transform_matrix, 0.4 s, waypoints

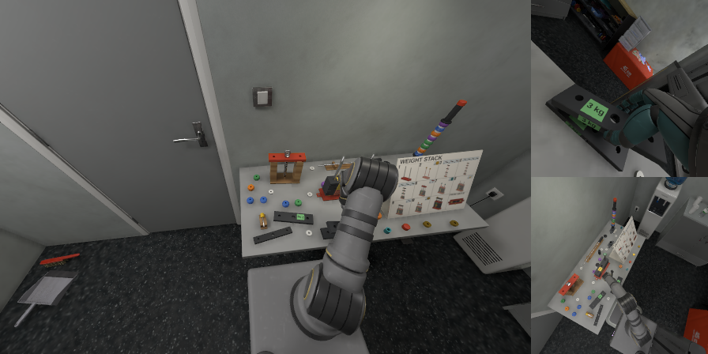R 326 -240 74, 1 0 -100, -100 0 0, 43, tips 13 18 104, 18 73 107, 3 74 105. Base. Camera 18 148 789, 66 -8 -75, -12 -99 0
matrix: -0.004 -1.000 0.005 0.326 -1.000 0.004 0.004 -0.240 -0.004 -0.005 -1.000 0.074; gripper: 0.043; thumb: 0.013 0.018 0.104; index: 0.018 0.073 0.107; middle: 0.003 0.074 0.105
base: 0.000 0.000 0.000

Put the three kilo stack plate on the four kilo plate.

matrix: 0.496 -0.868 -0.005 0.317 -0.868 -0.496 -0.001 -0.248 -0.002 0.005 -1.000 0.158; gripper: 0.028; thumb: 0.016 0.048 0.093; index: 0.016 0.058 0.107; middle: 0.004 0.057 0.102
